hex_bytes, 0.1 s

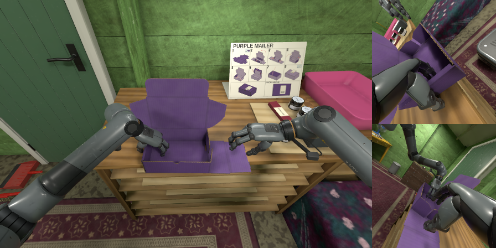R 192 463 345, -47 88 6, -88 -47 9, 58, tips 17 10 124, 27 84 125, 6 84 125, -13 40 67. L -139 554 401, -17 97 15, -99 -17 -4, 67, tips 16 -5 123, 27 -88 125, 6 -89 125, -13 -40 67. Base. Head 0 45. Camera 582, 0 70 71, 100 0 0

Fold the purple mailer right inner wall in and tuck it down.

8006F98588008008006608008008008008008008008008008008008008008008008008008003D2800800800800800800800800800800800800800800800800800
